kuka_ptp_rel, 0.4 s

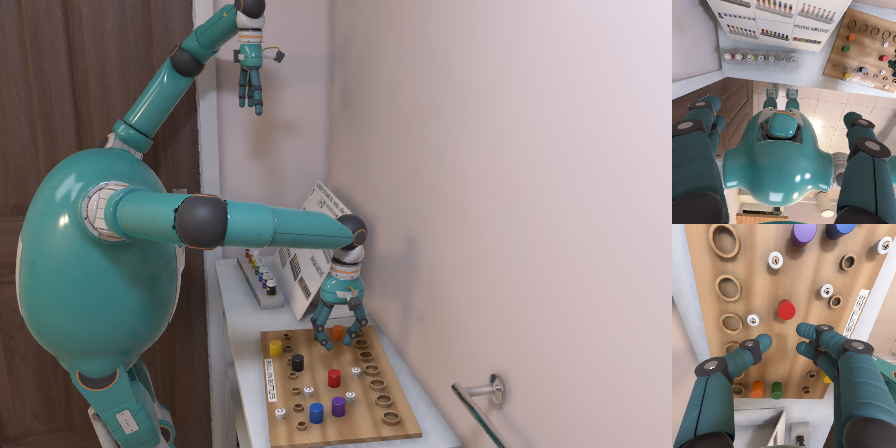R joints 82 92 -85 95 -76 79 18, 413 -460 108, -7 1 -100, -100 0 7, 25, tips 0 -22 145, 12 21 146, -12 21 146. L joints 148 37 -84 62 -42 114 -24, 340 -4 528, 0 0 -100, 0 -100 0, 126, tips 0 75 145, 12 -74 147, -12 -74 147. Torso joints 487. Base. Camera 30 -1487 723, 32 89 -32, 94 -33 3

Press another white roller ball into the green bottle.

R: PTP_REL {A1 -5.68, A2 -1.09, A3 -0.53, A4 -12.65, A5 1.43, A6 -3.04, A7 -13.13}
R: GRIP(25.6)
L: PTP_REL {A1 0.00, A2 0.05, A3 0.00, A4 0.05, A5 0.00, A6 -0.01, A7 0.00}
